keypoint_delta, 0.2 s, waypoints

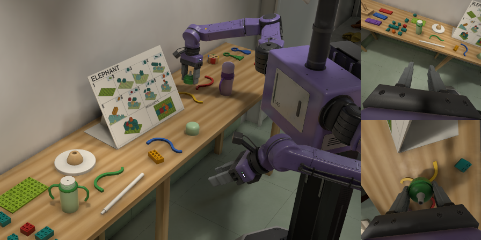R 89 1028 2033, -2 100 -10, -74 5 67, 57. L 139 836 1076, -69 64 33, 43 0 90, 38. Base. Camera 1120, 2 52 85, 100 -4 0

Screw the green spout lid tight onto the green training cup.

R514487440493493487509500474 L500500500 B500500500
